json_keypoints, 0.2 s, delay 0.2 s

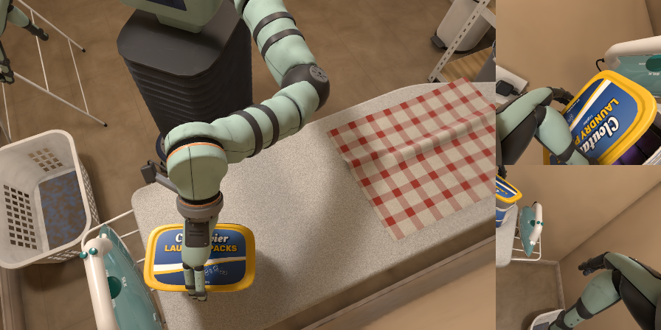R 467 2 1169, 0 0 -100, 100 0 0, 81, tips 13 -10 103, 18 89 104, 3 90 105. L 642 388 1025, 0 -1 -100, -93 -37 0, 81, tips 13 22 97, 17 -100 97, 3 -101 99. Camera 712 513 1600, -40 -18 -90, -37 93 -2
{"right": {"points": [467.4, 1.9, 1288.8, 416.8, 1.7, 1168.9, 517.4, 1.7, 1168.7], "thumb": [12.6, -10.3, 103.3], "index": [17.8, 89.0, 104.3], "middle": [3.4, 89.6, 105.3]}, "left": {"points": [642.4, 388.6, 1144.8, 595.3, 369.5, 1025.0, 688.9, 406.5, 1024.5], "thumb": [13.0, 21.6, 96.7], "index": [17.4, -100.2, 97.3], "middle": [3.4, -100.6, 99.0]}}

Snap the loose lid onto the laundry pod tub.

{"right": {"points": [467.3, 1.7, 1288.8, 416.8, 1.6, 1168.9, 517.4, 1.6, 1168.7]}, "left": {"points": [637.4, 385.9, 1124.6, 585.8, 364.7, 1007.0, 678.9, 402.6, 1002.4], "thumb": [12.6, 19.8, 97.5], "index": [17.0, -96.2, 99.3], "middle": [3.4, -99.3, 99.3]}}
